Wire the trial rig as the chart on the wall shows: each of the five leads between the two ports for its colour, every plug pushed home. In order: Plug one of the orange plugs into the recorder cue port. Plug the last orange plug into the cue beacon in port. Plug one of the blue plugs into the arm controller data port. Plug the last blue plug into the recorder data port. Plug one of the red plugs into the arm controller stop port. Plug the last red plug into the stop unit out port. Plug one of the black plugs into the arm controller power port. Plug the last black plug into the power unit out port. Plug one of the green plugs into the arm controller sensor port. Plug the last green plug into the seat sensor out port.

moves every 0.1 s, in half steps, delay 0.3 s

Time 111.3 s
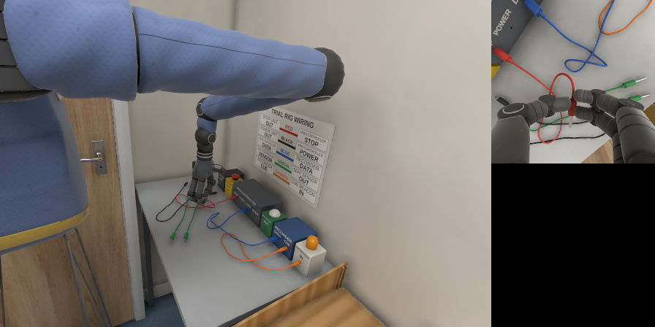C522 R469633478500600500439500421004t500485659i515510660m485513661e539505408

R496504546500590500500e479502529
R498504544501590498500
R499500546501588498500e481508523
R499502546500588500500e477496528
R498502547501590498500e480518522
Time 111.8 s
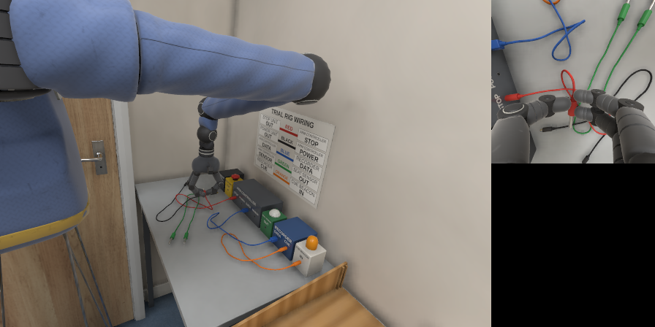C522 R469634490500600500401500487004t500485659i515510660m485513661e534509415

R502510548501590498500e480518522
R517522552501582498500e477508525
R530534555500570500500e479526519
R534536543502542501500e488534508
R531532525503514500500
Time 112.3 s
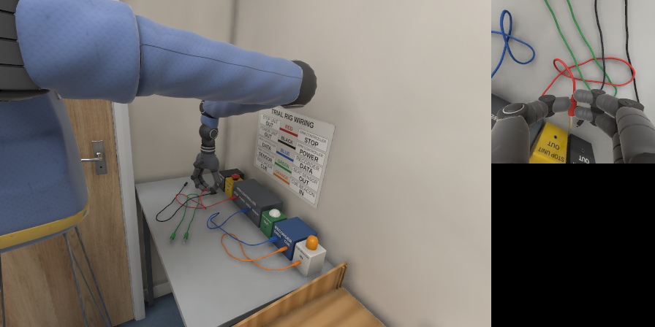C522 R471637504500600500430501572004t500485659i515510660m485513661e527511423

R517516511
hold
hold
hold
hold
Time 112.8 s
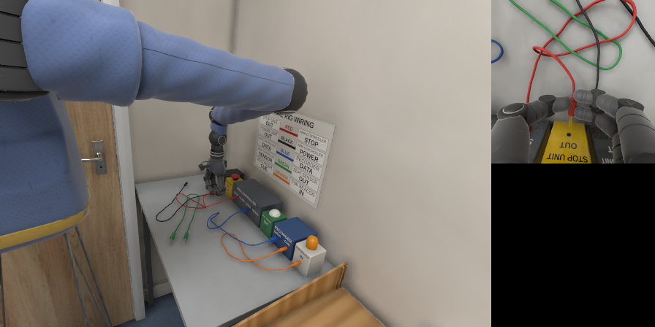C522 R478644511500600500445500584004t500485659i515510660m485513661e525516424

hold
hold
R502498501
R505498504501502496500
R506496505502504494500
R505496504
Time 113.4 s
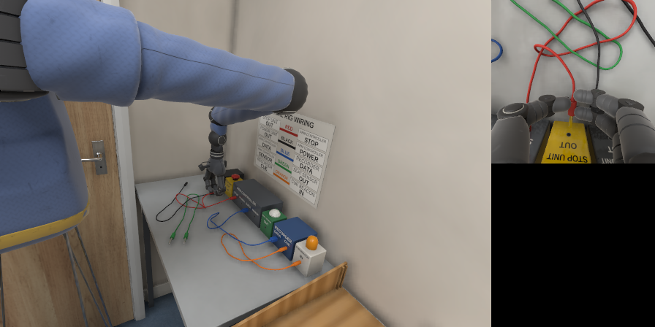C522 R479644511500600501445500584004t500485659i515510660m485513661e526516424

R506496505501502496500
R508498506
R506498505
R506498505
R506498505500498500500
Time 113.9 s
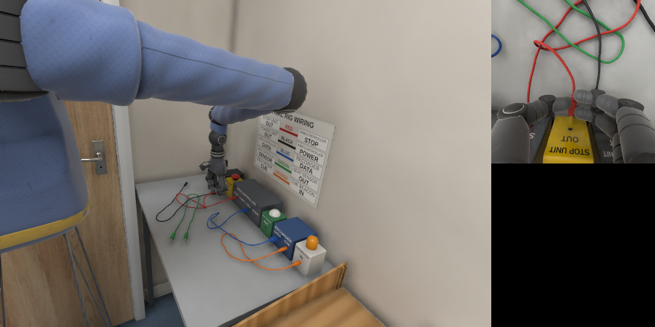C522 R481644513504600502447501585004t500485659i515510660m485513661e525515424

R506498505500496500500
R506498505500496500500
R508498506500496500500
R508496506
R508496506
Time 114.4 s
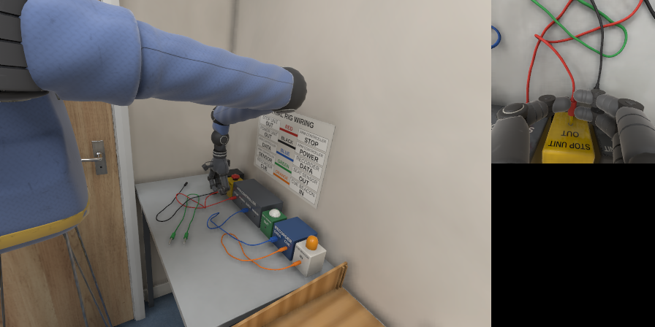C522 R483644514503600501445501583004t500485659i515510660m485513661e525515424

R509498508
R509498508
R509496508
R512496510
R515498510
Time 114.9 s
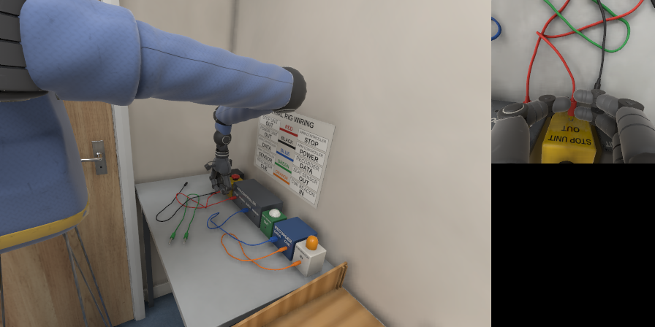C522 R485644515503600501444501583004t500485659i515510660m485513661e525515425

R517498511
R514498509
R514496509
R514496509
R517496511
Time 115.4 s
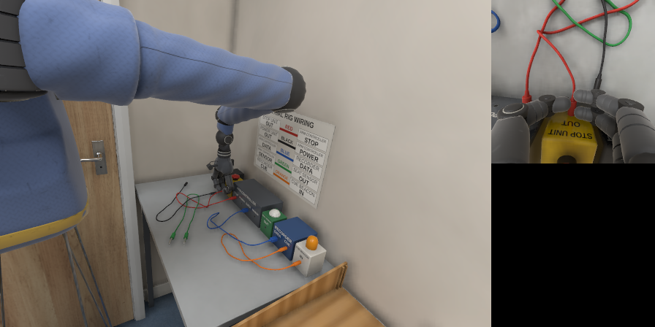C522 R488644516503600501444501583004t500485659i515510660m485513661e525515425

R497498500
hold
hold
hold
hold
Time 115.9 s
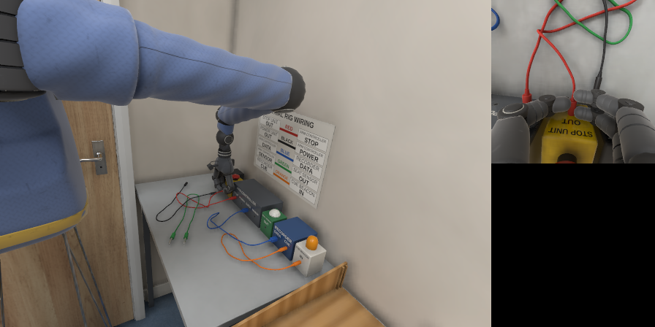C522 R488644516503600502444500583004t500485659i515510660m485513661e525515425

hold
R497496500
R496496499
hold
R496498499500498500500
hold
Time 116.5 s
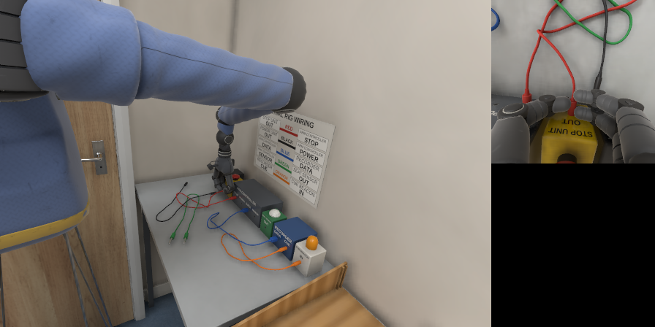C522 R488644516503600502444500583004t500485659i515510660m485513661e525515425

hold
Rt500515491i500489494m500487493
Rt500509495i500495497m500492496
Rt500502498i500501499m500498498
Rt500500499i500504500m500501500
Ri500504500m500501499
hold
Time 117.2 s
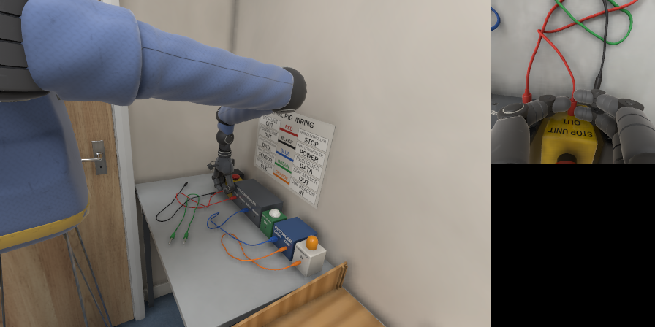C522 R488644516503600502444500583004t500485659i515510660m485513661e525515424

R496494499t500496500i500505500m500505499
R496486499t500495500
R483472492t500495500i500505500m500505500
R460458480500502500500i500503500
R444468490499508502500t500497500i500504500m500503500
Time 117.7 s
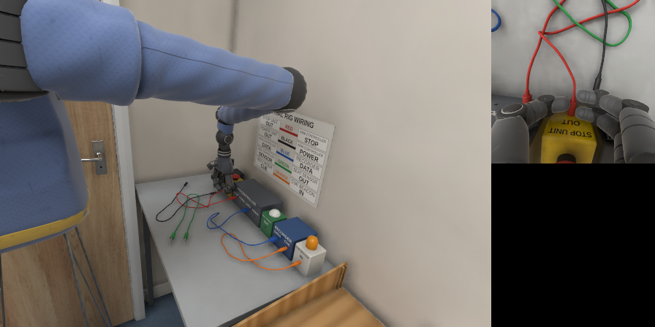C522 R487642516503600502444500583014t500481658i515517660m485518659e525514424

R440500523497518503500
R450524542496522505500t500497500i500503500m500503500e453534542
R467526540499518504500e461526535
R484516526500510503500
R492504509
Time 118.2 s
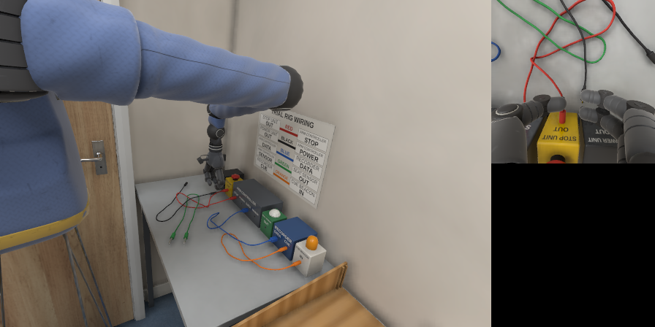C522 R474641519501600500455500589023t500477658i515522660m485522660e520516429

hold
hold
hold
R501520498498506499500
R503542497498510499500
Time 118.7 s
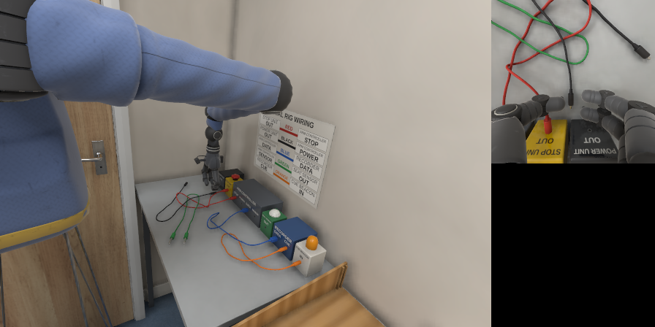C522 R472642522500600500457499590024t500476658i515522660m485523660e517518431

R501542496
R500530497
R498516499
Rt500500501
R497498500
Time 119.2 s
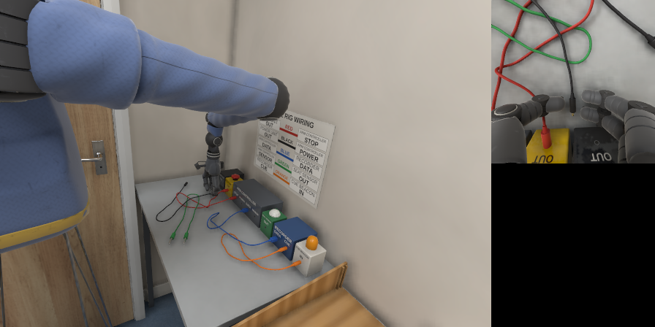C522 R473650521500600499461501592024t500476658i515522660m485523660e516523432

Rt500505500i500496500m500496500
Rt500506500i500495500m500495500
Ri500495500
Rt500503500i500495500m500495500
Rt500503500i500495500m500495500
Rt500503500i500495500m500495500
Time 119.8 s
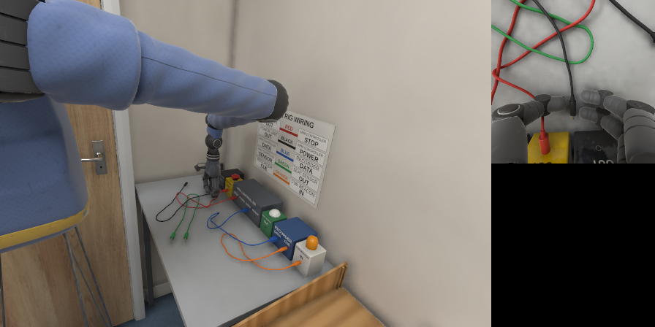C522 R473651521500600500461500592015t500481659i515518660m485518660e516524432

Rt500504500i500495500m500495500
Rt500504500i500495500m500495500
Rt500500499i500495500m500501500
Ri500495500m500502500
Rt500503498i500498499m500498499
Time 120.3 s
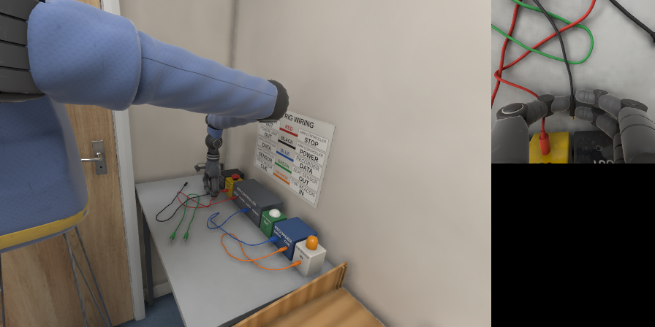C522 R473651521500600500461500592004t500485659i515511660m485512660e516524432

Rt500509496i500495496m500492497
Rt500514492i500491493m500487494
Rt500516491i500488492m500486493
hold
hold
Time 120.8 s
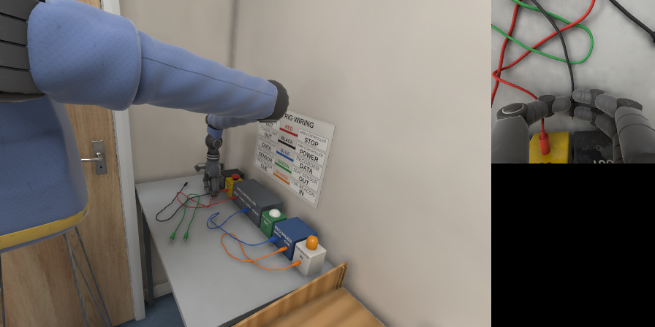C522 R473651521500600500461500592003t500485658i515509660m485512660e516524432

R497476500t500516490
R500450497
R507434482
R516434464500498500500e536456475
R527458442500494500500
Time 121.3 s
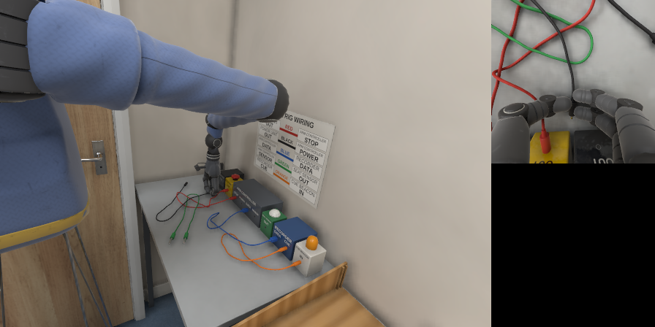C522 R473648521500600500461500592002t500486659i515509661m485512661e517521431

R536486424499492502500
R541502415499490502500
R542502416500490500500
R540502416500490500500e550492435
R540504419497490500500e547490432
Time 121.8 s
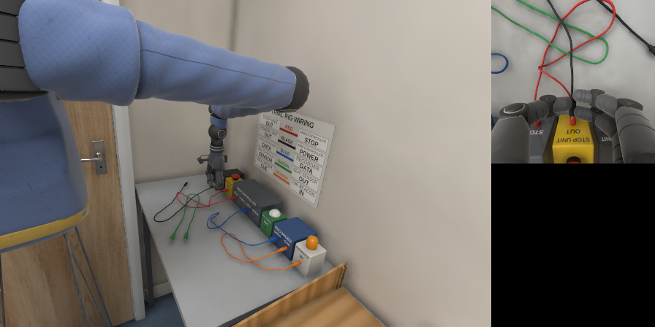C522 R480637507500600501457500590002t500486659i515509661m485513661e532514417

R545512431497492500500e538500441
R549522449497494500500
R543524478
R533520504
R517510508
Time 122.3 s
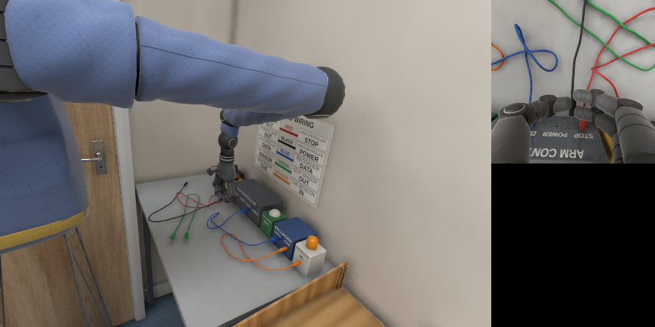C522 R493640486500600501449500586002t500486659i515509661m485513661e544513399

hold
hold
R496498499
hold
hold
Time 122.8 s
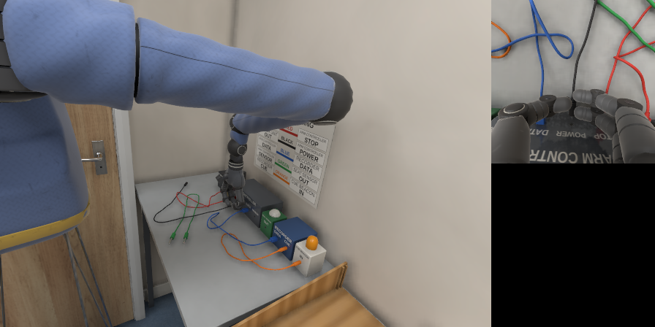C522 R499644485500600500448500586002t500486659i515509661m485513661e544515398

hold
R496498502
hold
R497498500
hold
hold
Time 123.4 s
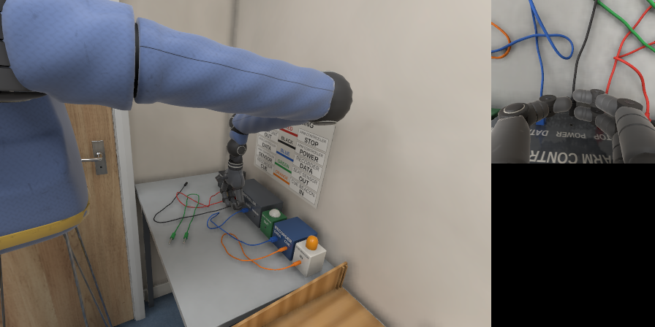C522 R499644485500600500448500586002t500486659i515509661m485513661e544515398

R500496500503500497500
R503494503506502492500
R505494504509502489500
R505496504505502491500
R505496504
R505496507
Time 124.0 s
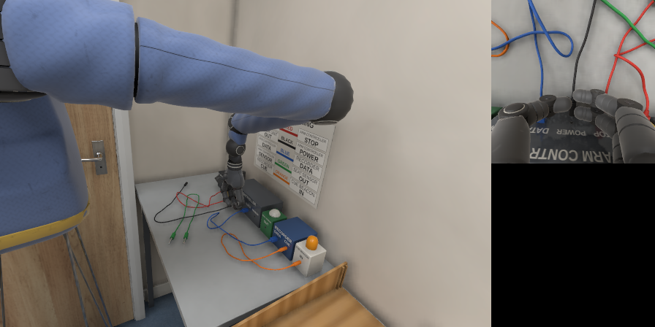C522 R500644486506600504449499586002t500486659i515509661m485513661e545514398

R505498507
R506498505500498500500
R508496506
R509496508501498498500
R511496509
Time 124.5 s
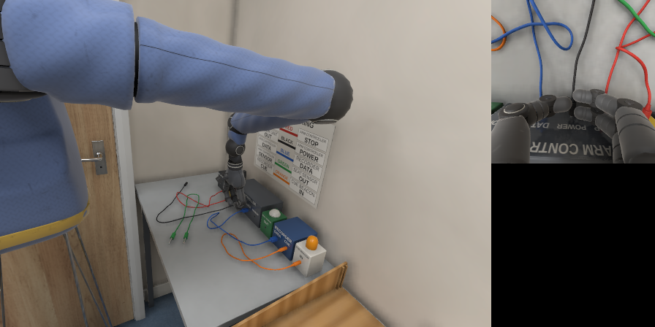C522 R502644487506600504449500586002t500486659i515509660m485513661e544514398

R514496509
R515496510
R514496509
R515496510
R497498500500500500500
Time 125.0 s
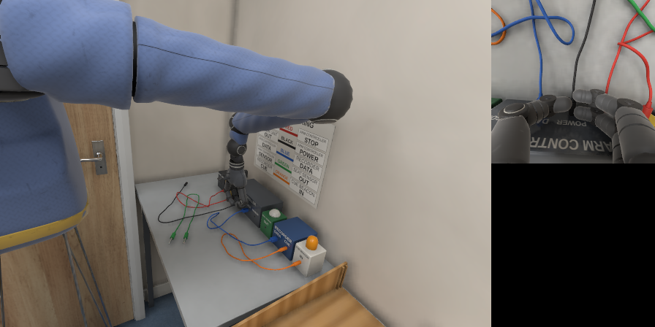C522 R504644488506600504448500586002t500486659i515509660m485512661e544514398

hold
hold
hold
hold
hold
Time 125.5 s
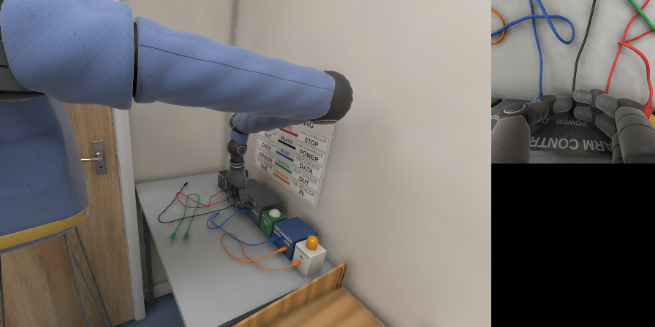C522 R504644488506600504448500586002t500486659i515509660m485512661e544514398

R498496499
R496496499
hold
hold
Rt500515491i500488493m500486493
Rt500508495i500495496m500492496
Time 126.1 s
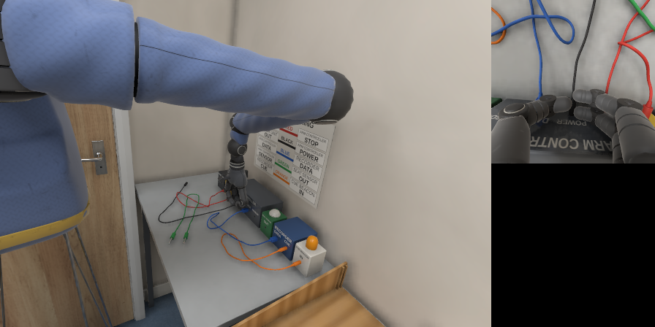C522 R504644488506600504448500586002t500486659i515509660m485512661e544514398

R497496500t500501498i500502498m500499498
Rt500499499i500505499m500502499
Rt500498499i500505500
R497498500
R496492499t500496500i500505500m500504500
R493478497t500496500i500504500
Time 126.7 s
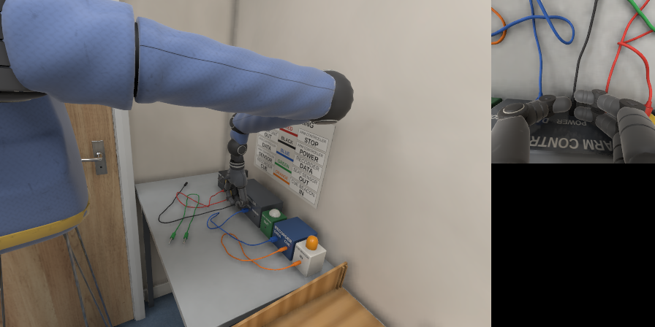C522 R504643488506600504448500586005t500485658i515513660m485513660e544514398

R475464490t500495500i500505500m500505500
R445456482500498500500
R426462496498488499500e487484526
R421480531497476500500e466490558
R421496559494470501500t500499500i500501500m500501500e450494581
